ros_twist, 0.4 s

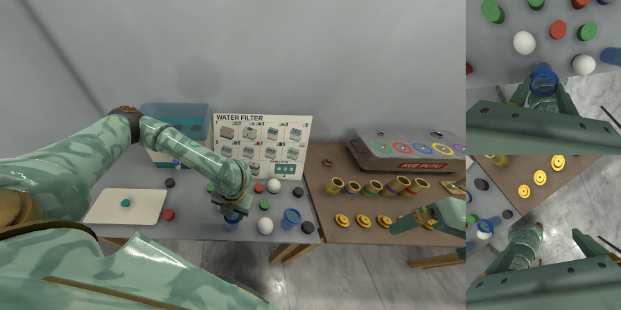R 385 -318 270, 0 0 -100, 0 -100 0, 110. L 318 114 136, 0 -1 -100, 3 -100 1, 49. Base. Head 24 48. Camera 135 32 641, 61 27 -74, 41 -91 0

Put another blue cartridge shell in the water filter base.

right_twist: {linear: {x: 0.000, y: 0.000, z: 0.000}, angular: {x: 0.00, y: 0.00, z: 0.00}}
right_gripper: {position: 0.110}
left_twist: {linear: {x: 0.084, y: 0.061, z: 0.230}, angular: {x: 0.00, y: 0.00, z: 0.00}}
left_gripper: {position: 0.039}
cmd_vel: {linear: {x: 0.000, y: 0.000}, angular: {z: 0.000}}
head: {pan: 0.00, tilt: 0.00}
